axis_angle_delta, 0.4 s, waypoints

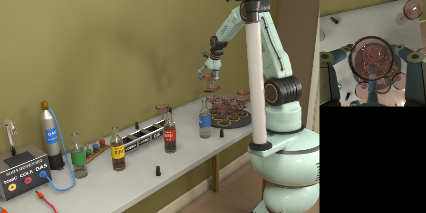R 555 -116 233, 40 -9 -91, -51 -85 -14, 64, tips 0 -49 146, 38 21 147, -23 14 148. Base. Camera -843 1147 776, 79 -51 -35, -56 -83 -6

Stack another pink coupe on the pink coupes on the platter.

position: -10.5 -6.8 0.0; rotation: -0.01 0.04 -1.00 12.0; gripper: 4.9; thumb: 0.0 0.4 0.0; index: -0.7 -0.6 -0.1; middle: 0.5 -0.3 -0.1
base: 0.0 0.0 0.0
